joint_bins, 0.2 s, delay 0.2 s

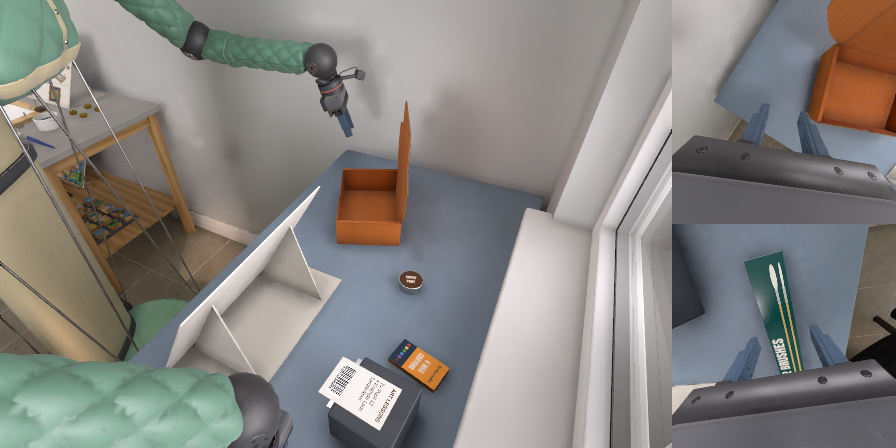R joints 69 69 -120 91 77 -41 54, 579 -611 43, 0 0 -100, -42 -91 0, 70. L joints 24 39 -41 102 34 -77 32, 754 259 162, 34 -5 -94, -14 -99 0, 41. Torso joints 926. Base. Camera 695 -821 700, 1 77 -64, 100 -4 -4

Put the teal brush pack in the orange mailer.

128 128 128 128 128 128 128 162 128 128 128 128 128 128 128 94 128 128 128 128
